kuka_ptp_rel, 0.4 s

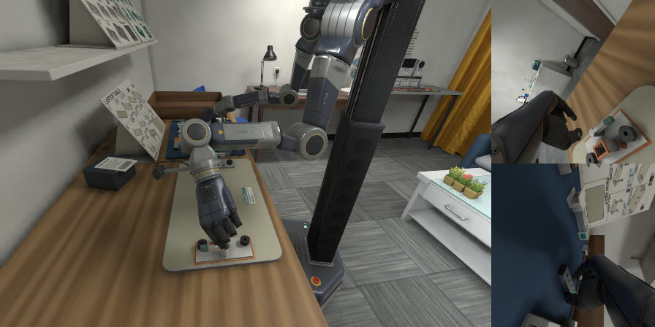R joints 31 19 -36 58 -39 -34 7, 576 -371 817, 13 -68 -72, 98 18 0, 8, tips 14 31 125, 15 65 126, 7 43 74, -10 40 66, -21 39 60. L joints 50 24 -25 72 -35 -101 64, 327 531 896, -37 -3 -93, 21 -98 -5, 7, tips 15 -31 124, 15 -63 126, 7 -44 74, -10 -40 66, -21 -39 60. Torso joints 709. Base. Camera 269 874 1298, 5 -86 -51, -99 -9 5

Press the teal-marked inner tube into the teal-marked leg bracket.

R: PTP_REL {A1 1.74, A2 -1.77, A3 -0.02, A4 11.84, A5 11.02, A6 -7.99, A7 -12.27}
R: GRIP(0.0)
R: SET_thumb({thumb_x 0.4, thumb_y 7.5, thumb_z -2.4})
R: SET_index({index_x 0.4, index_y -5.4, index_z -1.8})
R: SET_middle({middle_x 0.8, middle_y 0.0, middle_z -2.2})
R: SET_ring({ring_x 0.1, ring_y 0.0, ring_z -2.3})
R: SET_little({little_x -0.3, little_y 0.0, little_z -2.0})
L: PTP_REL {A1 0.12, A2 -0.09, A3 0.02, A4 0.13, A5 -0.01, A6 0.07, A7 -0.10}
